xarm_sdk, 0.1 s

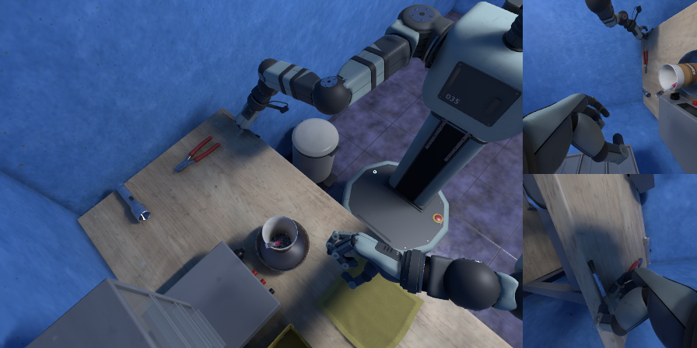R 457 -517 1, -2 -38 -92, 99 11 -6, 12, tips 14 22 91, 14 57 92, 6 37 62, -8 33 55. L 675 26 318, 71 -36 -61, 22 93 -29, 21, tips 13 -16 91, 13 -63 92, 6 -37 62, -8 -34 55. Camera 810 54 896, -26 -39 -88, -72 69 -9
right.set_servo_cartesian([457.4, -516.7, 0.9, -176.2, 22.3, 97.7])
right.set_gripper_position(131)
right.move_thumb(14.2, 22.1, 91.0)
right.move_index(14.2, 57.3, 91.7)
right.move_middle(5.7, 37.0, 62.0)
right.move_ring(-8.2, 33.4, 55.1)
left.set_servo_cartesian([674.6, 26.1, 317.6, -154.5, 47.9, -174.0])
left.set_gripper_position(224)
left.move_thumb(13.4, -15.9, 90.7)
left.move_index(13.5, -62.8, 91.9)
left.move_middle(5.5, -36.7, 62.4)
left.move_ring(-8.3, -34.0, 55.2)

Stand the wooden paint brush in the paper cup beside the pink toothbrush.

right.set_servo_cartesian([456.9, -516.6, 0.1, -175.8, 22.4, 97.7])
right.set_gripper_position(136)
right.move_thumb(14.2, 22.0, 91.0)
right.move_index(13.7, 57.4, 91.6)
right.move_middle(5.7, 37.0, 62.1)
left.set_servo_cartesian([674.5, 26.1, 317.6, -154.6, 47.9, -174.0])
left.set_gripper_position(230)
left.move_thumb(13.5, -16.2, 91.2)
left.move_index(13.6, -62.3, 91.6)
left.move_middle(5.5, -36.7, 62.2)
left.move_ring(-8.3, -33.6, 54.8)
